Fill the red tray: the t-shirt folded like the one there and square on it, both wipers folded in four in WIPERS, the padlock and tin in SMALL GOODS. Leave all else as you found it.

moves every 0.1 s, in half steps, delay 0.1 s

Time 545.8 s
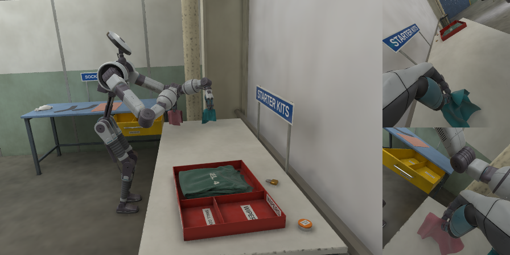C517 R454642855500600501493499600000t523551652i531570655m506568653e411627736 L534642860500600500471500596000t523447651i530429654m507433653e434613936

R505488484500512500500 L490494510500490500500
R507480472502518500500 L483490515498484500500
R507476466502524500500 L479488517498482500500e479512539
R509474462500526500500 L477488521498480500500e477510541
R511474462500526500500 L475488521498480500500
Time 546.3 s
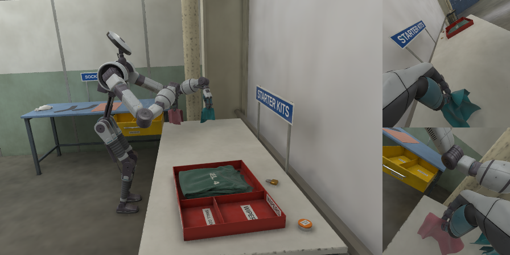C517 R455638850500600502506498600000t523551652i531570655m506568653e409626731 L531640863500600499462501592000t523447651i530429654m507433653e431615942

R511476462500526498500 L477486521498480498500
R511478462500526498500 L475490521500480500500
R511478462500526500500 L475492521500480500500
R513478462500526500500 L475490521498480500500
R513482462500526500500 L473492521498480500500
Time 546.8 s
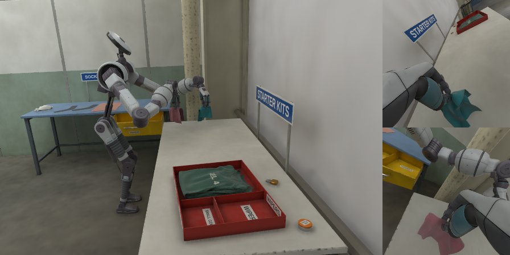C517 R459631839501600502532498595000t523551652i531570655m506568653e403622722 L524637869502600499443502582000t523447651i530429654m507433653e424618951

R513482464502526500500 L475490521498480500500
R513482464500526500500 L475492521500480500500
R513484464500526498500 L473496521500480500500
R515486462500526498500 L473494521500480500500
R513488462500526500500 L471496521500480500500
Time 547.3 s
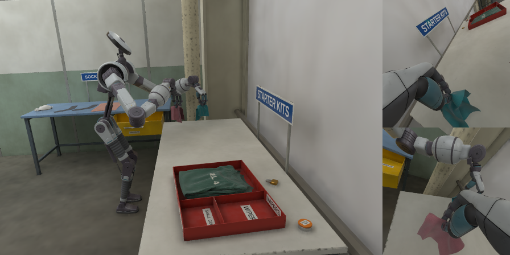C517 R462627829502600503553497584000t523551652i531570655m506568653e398619716 L517635875503600498429503570000t523447651i530429654m507433653e417622959

R515486464500526500500 L473494523500480500500
R515488464500526500500 L471498521500480500500
R517488465500526498500 L471498521500478500500
R515490464498526498500 L471498521500478500500
R515490464498526500500 L471496521500480500500
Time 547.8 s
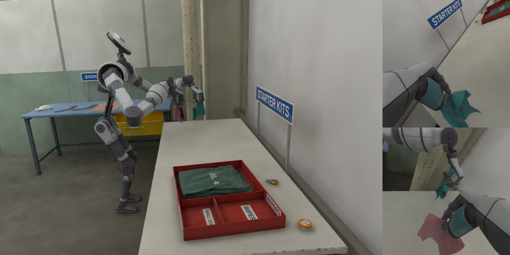C517 R467623820503600503572496569000t523551652i531570655m506568654e394616710 L510634880503600498417504555000t522447651i530429654m507433653e409625965

R517488467500526500500 L469496523500480500500
R519490467500526500500 L469498523500480500500i499518493
R517492467500526498500 L469498521500480500500
R519490465500528498500 L467498521500480500500
R519490465498526500500 L467496521500480500500m500505498
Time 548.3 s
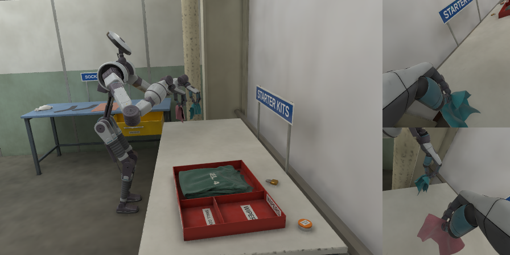C517 R471621811504600503587495550000t523551652i531570655m506568654e391614707 L502633886505600498408505538000t522447651i531429654m507433653e402627970

R519492467498526500500 L467498523500480500500
R521494467500526498500 L467498523500480500500
R521494467500526498500 L467500523502480502500
R521494467498526500500 L467498521502480500500t502479491
R521496467498526500500 L465498521500480500500
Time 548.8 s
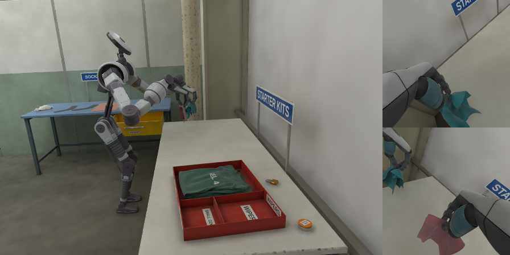C517 R477619801505600502596495528000t522551652i531570655m506568654e390613706 L493632892505600499402505521000t522447651i531429654m506434653e395629974

R521498469500526500500 L465500521500480500500
R517498475500522498500e502494498 L473500519500482500500i499519493
R513500480498516498500 L480502513502488502500
R506500488 L490500506502494502500
Lm500505498
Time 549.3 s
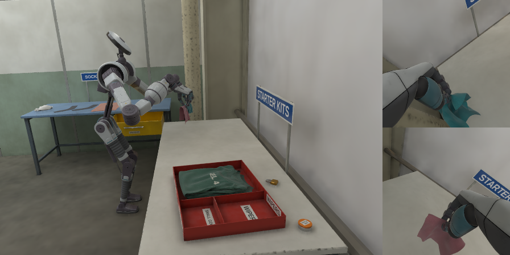C517 R481618795505600501599495510000t522551652i531570655m506568654e391613706 L486632897506600499400506506000t522446651i532430655m506434653e390631977

hold
hold
hold
Lt503479491
B500498500
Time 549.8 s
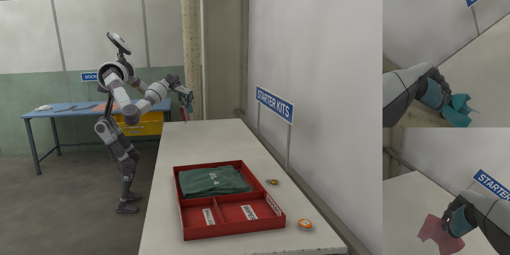C517 R481618794506600500599494509000t522551652i531570655m506568654e391613706 L486632897505600500400505506000t522446651i532430655m506434653e390631977

B500497500
B500495500
B500494500
B500493501
B501492501
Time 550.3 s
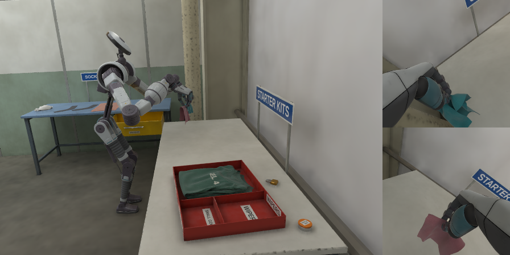C517 R481618792506600500599494509000t522551652i531570655m506568654e391613704 L486632895505600500400505506000t522446651i532430655m506434653e390631975

B501490501
R502500500 L500500500 B500489500
B500487500
B501486501
B501485501
